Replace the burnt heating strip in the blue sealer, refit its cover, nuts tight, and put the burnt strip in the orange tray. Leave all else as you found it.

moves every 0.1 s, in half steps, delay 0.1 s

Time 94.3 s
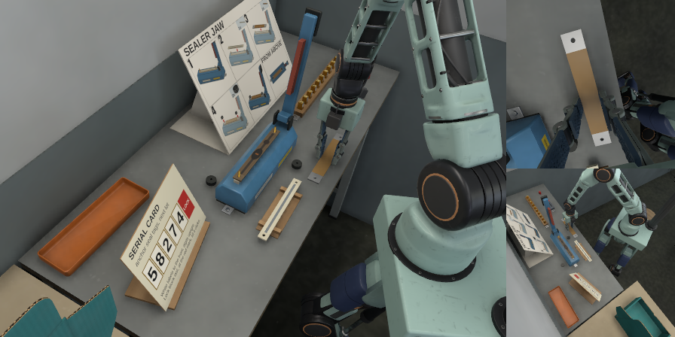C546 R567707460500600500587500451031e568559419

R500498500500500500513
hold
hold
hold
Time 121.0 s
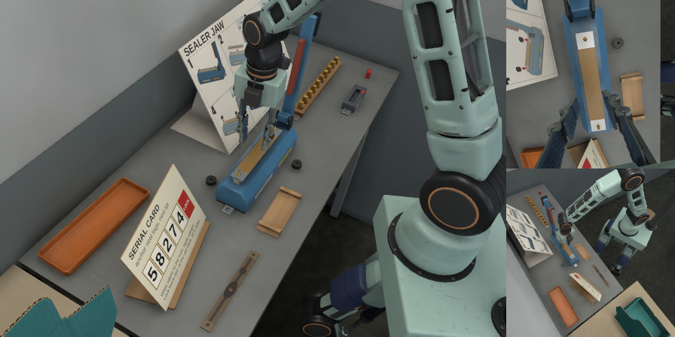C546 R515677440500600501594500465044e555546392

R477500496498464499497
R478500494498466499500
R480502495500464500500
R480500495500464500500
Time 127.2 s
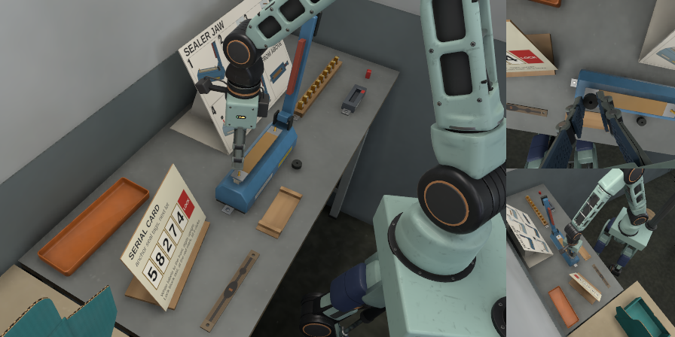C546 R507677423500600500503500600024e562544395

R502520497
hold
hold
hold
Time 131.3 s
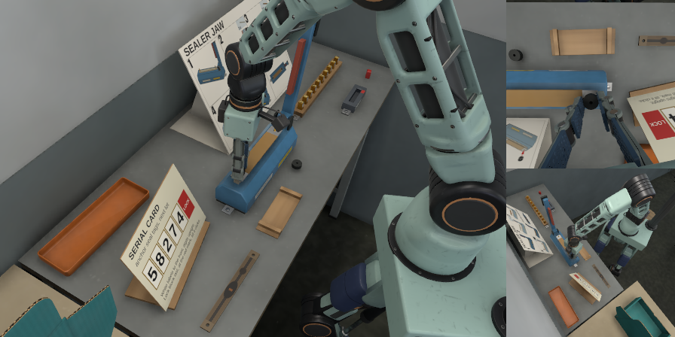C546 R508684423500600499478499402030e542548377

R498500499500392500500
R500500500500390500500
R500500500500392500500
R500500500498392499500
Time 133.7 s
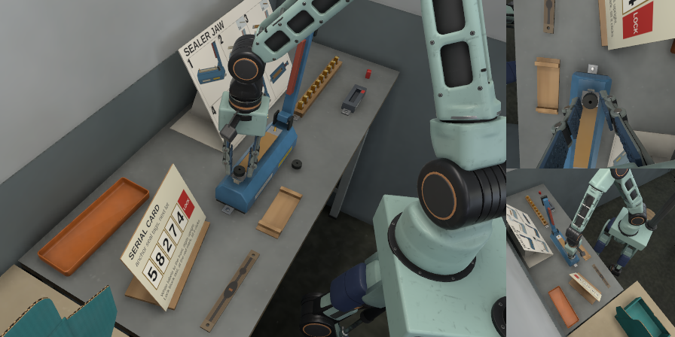C546 R508683423500600500400500500034e568551410

R499500502500436500500
R498500499500488500500
R501500498500544500500
R501500498500590500500
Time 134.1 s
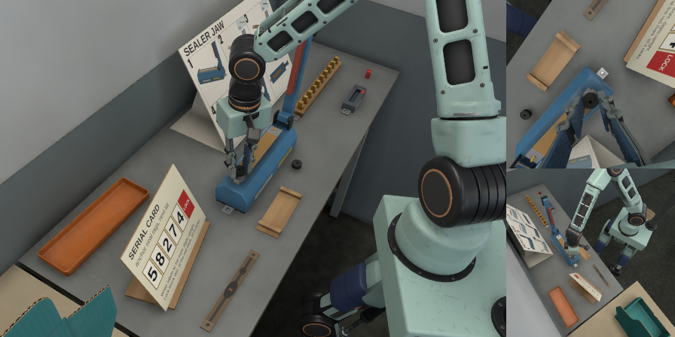C546 R507683423500600500411500454025e571554414

R501500498500608500500
R501500498500612500500
R501500498502610501490
R501500498502612501500
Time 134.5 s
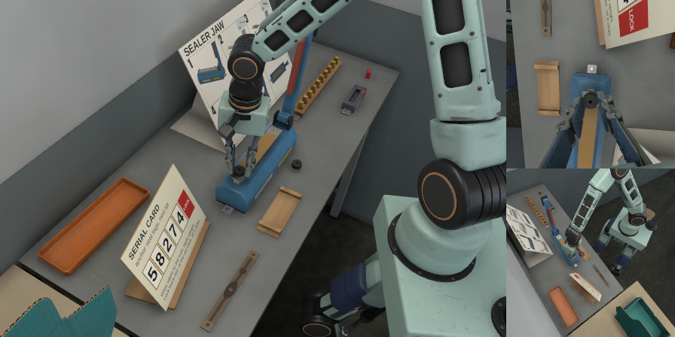C546 R508683423500600500404500526025e567550408

R498500499500610500500e482490476
R498500499500610500500
R498500499502610501500
R498500499502610501500
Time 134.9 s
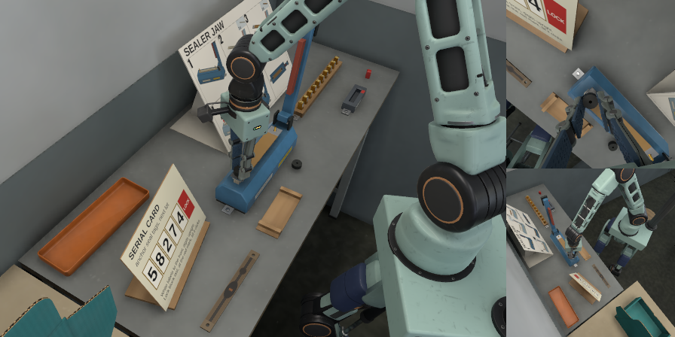C546 R508683423500600500456500590025e562548401

R500500500502610501500
R499500502502610501500
R499500502502610501500
R499500502502610501500
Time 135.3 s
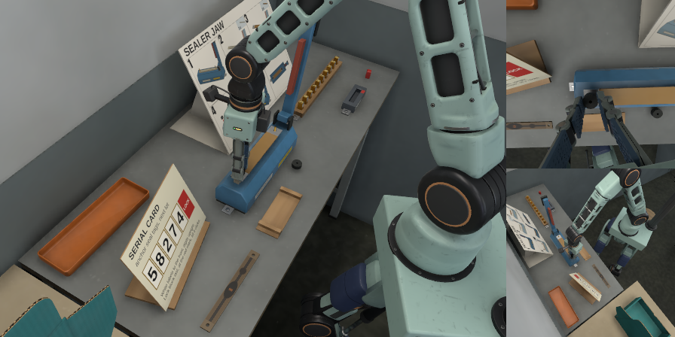C546 R508684422500600499537501593025e558547395

R499500502502608501500
R499500502503608499500
R499500502503610499500e483498478
R501500503503612499500
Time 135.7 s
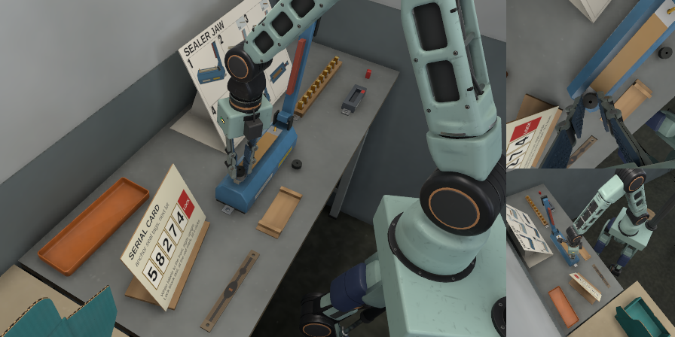C546 R508684422500600500594500535025e553546389

R501498503502612501500
R501498503500610500500
R501498503501610498500
R501498503503610499500
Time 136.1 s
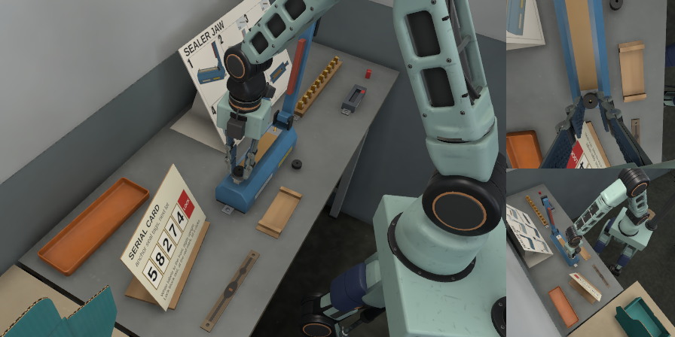C546 R507684422500600499589500454025e549546385

R503498502503610499500
R503498502501610498500
R503498502501610498500
R503498502503602499500
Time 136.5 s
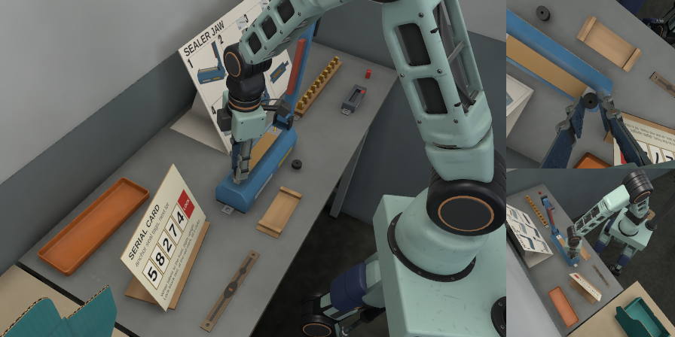C546 R507684423500600499525499403025e544547379

R502498501503564499500
hold
hold
hold
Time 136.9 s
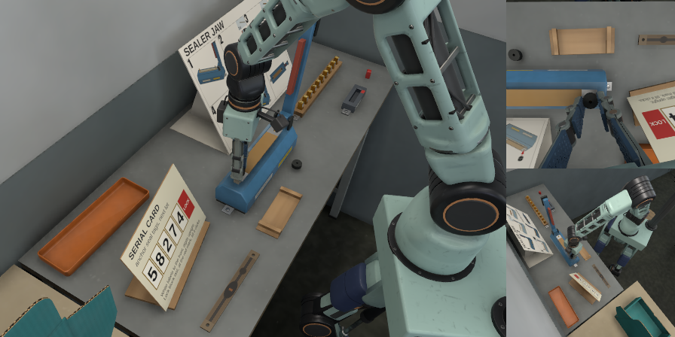C546 R507684423500600500476500403025e541548375

R503498499500500500510
R503498499500492500509e508496507
R503500499501452498500e513494514
R500502500501410498500
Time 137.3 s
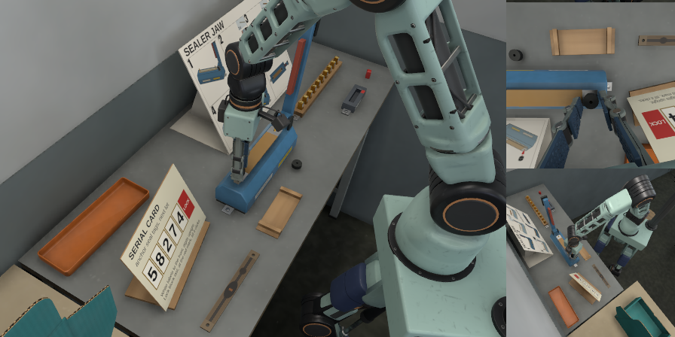C546 R507683423500600499478499403034e542548376

R500502500500392500500
R500500500500388500500
R500498500500390500500
R500500500498390499500
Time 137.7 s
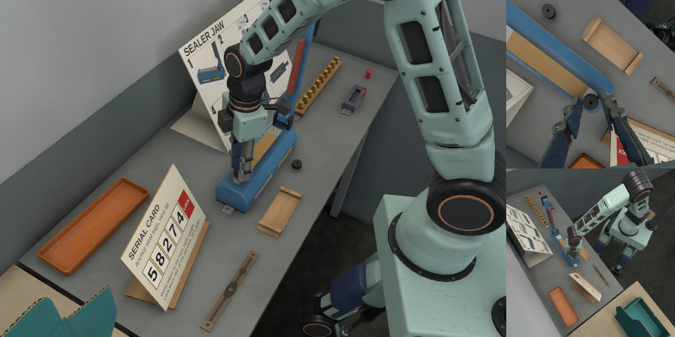C546 R508684423500600500550500414034e546547381

R500502500498390499500
R500500500500390500500
R500500500500390500500
R500500500498392499500
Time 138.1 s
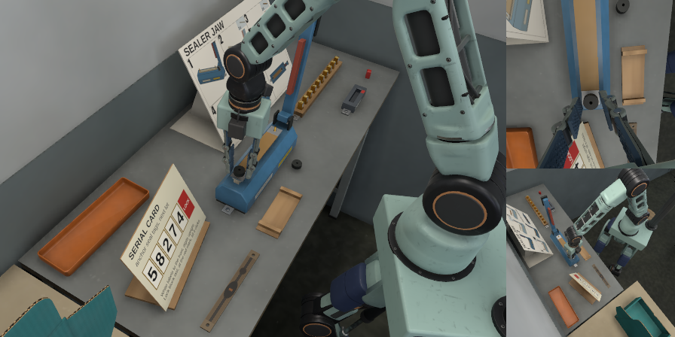C546 R507684423500600501598500480034e550546386

R500500500498390499500e524502530
R500500500500390500500
R500500500500390500500
R500500500498390499500
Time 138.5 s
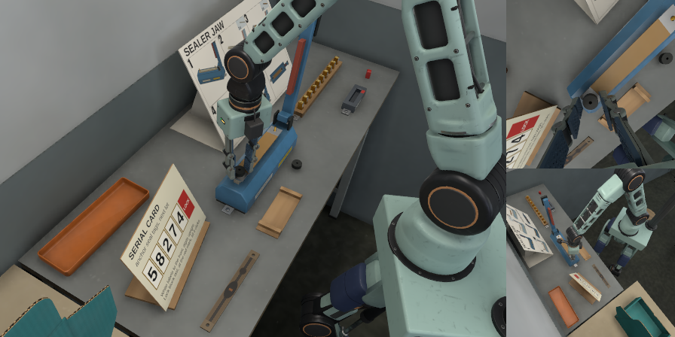C546 R508684423500600500581500559034e555546392

R500500500498392499500
R500500500500392500500
R501502498500390500500
R500502500500392500500
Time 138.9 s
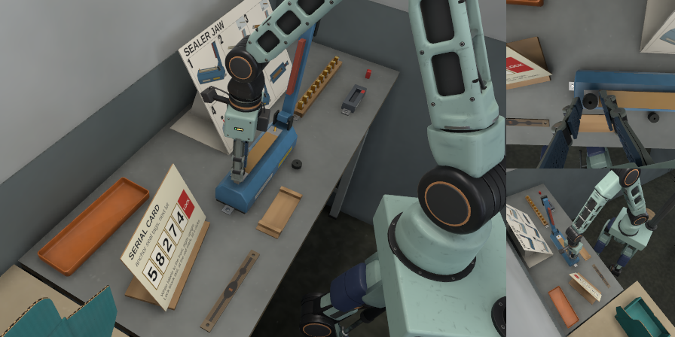C546 R507684423500600500510500600034e559547397

R500500500498392499500e525510533
R500500500498390499500
R500500500500392500500
R500500500500390500500
